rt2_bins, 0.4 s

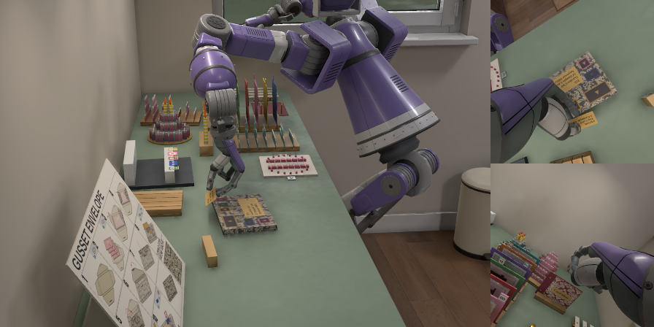R 541 -79 272, 25 24 -94, 68 64 35, 0, tips 33 78 94, 28 110 121, 5 40 64, -10 38 59. L 50 661 82, 33 45 -83, 48 67 56, 11, tips 15 -34 124, 24 -60 126, 6 -60 125, -10 -40 66. Base. Camera -923 1726 730, 59 -72 -37, -78 -63 -1

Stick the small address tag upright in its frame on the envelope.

0 128 128 128 128 128 128 255 128 128 128 128 128 128 128 128 128 128 128 128 84 140 111 115 138 131 224 128 128 128 128 128 128 128 128 128 128 128 128 128 128 128
